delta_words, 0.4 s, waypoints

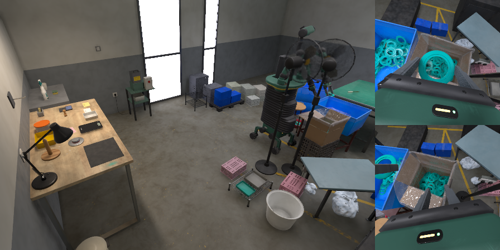R 1622 1077 2422, 49 82 -30, -52 0 -85, 43. L 1846 1087 2506, 31 82 -48, -84 0 -54, 104. Base. Camera 2080, 0 53 85, 100 0 0

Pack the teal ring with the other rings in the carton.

R left 1 down 38 away 1 tipaway 0 L left 1 down 38 away 1 tipaway 0 close 10 B500500500
